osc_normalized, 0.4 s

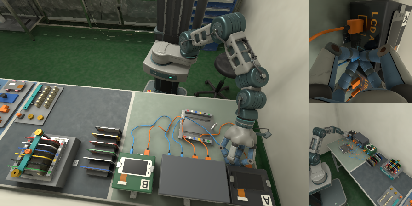R 600 475 56, 69 13 -71, 65 -55 53, 9, tips 0 -18 155, 11 0 152, 0 11 152, -20 0 156. Base. Camera 822 217 689, -51 -18 -84, -34 94 0

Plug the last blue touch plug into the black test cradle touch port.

[0.000, 0.000, 0.000, 0.000, 0.000, 0.000, 0.46, 0.000, -0.083, 0.014, 0.118, 0.000, 0.031, 0.000, 0.127, 0.035, -0.071, 0.000, 0.010, 0.000, 0.000, 0.000]
